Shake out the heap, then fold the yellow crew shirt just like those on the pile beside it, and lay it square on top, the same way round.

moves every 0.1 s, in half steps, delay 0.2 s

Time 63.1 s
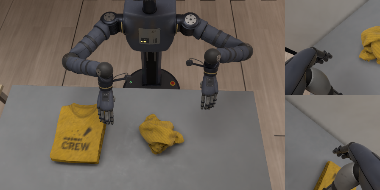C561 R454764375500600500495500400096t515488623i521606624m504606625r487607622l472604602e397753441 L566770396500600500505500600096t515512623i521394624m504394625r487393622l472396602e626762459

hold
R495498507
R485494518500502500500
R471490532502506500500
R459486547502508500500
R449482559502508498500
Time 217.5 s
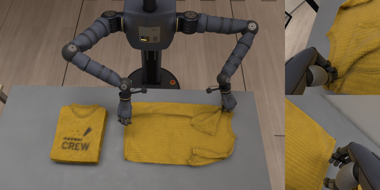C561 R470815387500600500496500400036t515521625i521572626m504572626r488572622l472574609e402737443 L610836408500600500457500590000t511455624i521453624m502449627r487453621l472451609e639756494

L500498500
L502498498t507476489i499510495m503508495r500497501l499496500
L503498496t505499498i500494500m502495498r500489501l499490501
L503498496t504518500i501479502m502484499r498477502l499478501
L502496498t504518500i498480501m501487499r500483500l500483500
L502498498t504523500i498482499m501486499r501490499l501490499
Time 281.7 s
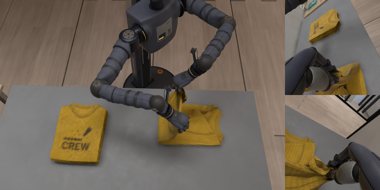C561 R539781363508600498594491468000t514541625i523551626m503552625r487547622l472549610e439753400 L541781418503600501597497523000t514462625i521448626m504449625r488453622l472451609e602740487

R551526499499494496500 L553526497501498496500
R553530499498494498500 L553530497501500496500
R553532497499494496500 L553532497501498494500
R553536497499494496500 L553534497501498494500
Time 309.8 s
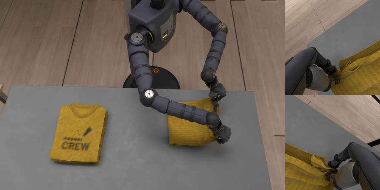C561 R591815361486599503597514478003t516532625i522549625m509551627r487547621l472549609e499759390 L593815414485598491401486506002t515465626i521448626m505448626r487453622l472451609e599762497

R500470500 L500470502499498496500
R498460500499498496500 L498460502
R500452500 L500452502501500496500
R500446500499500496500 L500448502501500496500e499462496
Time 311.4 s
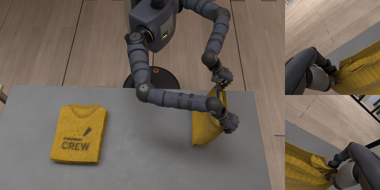C561 R591776361497600500597503478003t515532625i522549625m509551627r487547621l472549609e495745390 L593776414496599490400496505002t515465626i521448626m505448627r487453622l472451609e596734497

R500444502499502494500 L504446501501502494500
R498446500499506494500 L504446501499506494500
R496446499499506494500 L506444501499506494500
R498444502499506494500 L508446501499506494500
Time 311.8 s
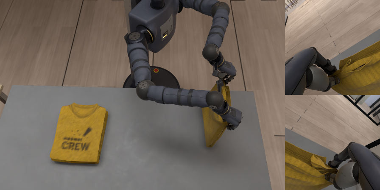C561 R591764361501600500597499476003t515532625i522549625m509551628r487547621l472549609e496741391 L594764414500599490400501507002t515465626i521448626m505448627r487453622l472451609e592726498

R497444504499506494500 L508446501499508492500
R495446503499508494500 L510446501499508492500
R496450501499506494500 L510452499499506494500
R498458502499504494500 L510460499499504496500
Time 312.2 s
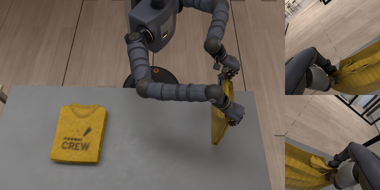C561 R591752361506600499596494471003t515532624i522549625m509551628r487547621l472549609e496737391 L596752414504599489401506512002t515465625i521448626m505448627r487453622l472451609e590720499

R498468502501504496500e497482504 L506468499499504496500
R498478500500504498500 L504478501
R500488500
L502496500
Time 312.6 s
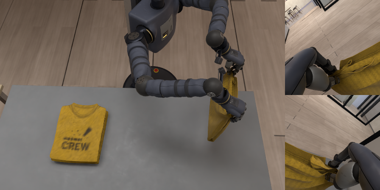C561 R590742362510599498594490467003t515532624i522549625m509551628r487547621l472549609e496733392 L598743413508599488402510516002t515465625i521448626m505448627r487453622l472451609e588717500

hold
hold
L498500502
hold
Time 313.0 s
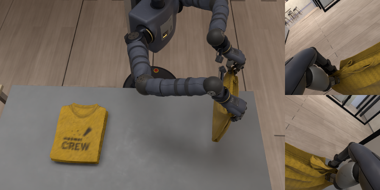C561 R590741362510599498594490467003t515532624i522549625m509551628r487547621l472549609e496732392 L599741413508599488402510516002t515465625i521448626m505448627r487453622l472451609e588716500

hold
hold
hold
hold
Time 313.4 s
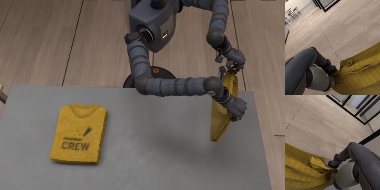C561 R590741362510599498594490467003t515532624i522549625m509551628r487547621l472549609e496732392 L599741413508599488402510516002t515465625i521448626m505448627r487453622l472451609e588716500

hold
hold
hold
hold
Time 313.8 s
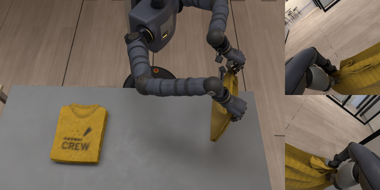C561 R590741361510599498594490467003t515532624i522549625m509551628r487547621l472549609e496732392 L599741413508599488402510516002t515465625i521448626m505448627r487453622l472451609e588716500

hold
hold
B500500496
B500500488
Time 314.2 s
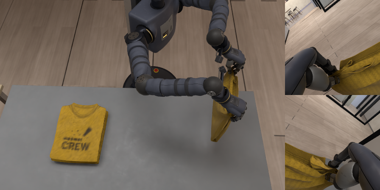C561 R590741361510599498594490467003t515532624i522549625m509551628r487547621l472549609e496732392 L599741413508599488402510516002t515465625i521448626m505448627r487453622l472451609e588716500

B500500479
R494498499 L496498499500502498500 B500500471
B500500464
L496498499 B500500457
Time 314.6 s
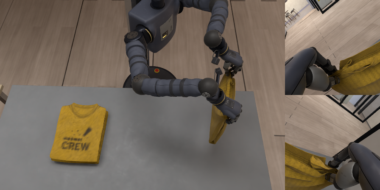C561 R583741358510599498592490462003t515532624i522549625m509552628r487547621l472549609e491732393 L594741409508599487403510520002t515465625i521448626m505448627r487453622l472451609e587716497

B500500450
R498500500 L498500500 B500500444
B500500438
B500500433
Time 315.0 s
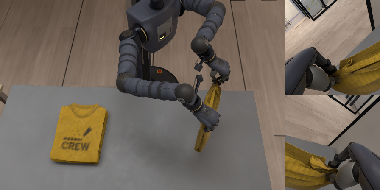C561 R558741348510599496586490450003t514532624i522549625m509552628r487547621l472549609e474732395 L576741397506599486407511534002t516465626i521448626m505448627r487453622l472451609e583716486

R498498502 B500500429
L498498502 B500500426
B500500423
R498498502 B500500421
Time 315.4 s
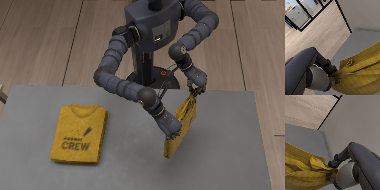C561 R519741340509599494573490433003t513533624i522549625m509552628r487547621l472549609e447733404 L547741384503599486416511553002t516465626i521448626m505448627r487453622l472451609e573716471

B500500419
Rt506533486 B500500419
B500500419
B500500420
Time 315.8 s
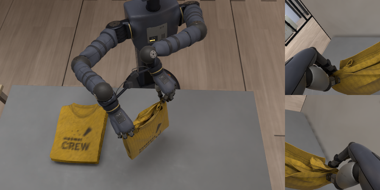C561 R472741342507599492555490417003t512533624i522548625m509552628r487547621l472549609e419733420 L511741378500599485432511572002t516465626i521448626m505448627r487453622l472451609e557716455

B500500422
B500500425
B500500429
B500500433
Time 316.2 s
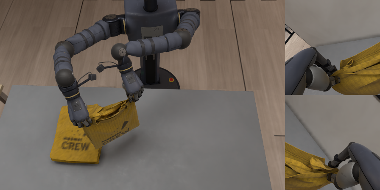C561 R428741354505599491533490406002t511533624i522548625m509553628r487547621l472549609e395733444 L474741380496599486451511587002t517465626i521448626m505448627r487453622l472451609e537716444

R504498501 B500500438
B500500443
B500500449
B500500456
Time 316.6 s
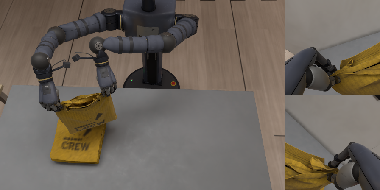C561 R395741373503599490514490401002t510534624i522548625m509553628r487548621l472549609e380733468 L445741389494599487469511595002t517465626i521448626m505448626r487453622l472451609e519716438

L504498499 B500500464
R504498499 B500500471
B500500478
B500500486
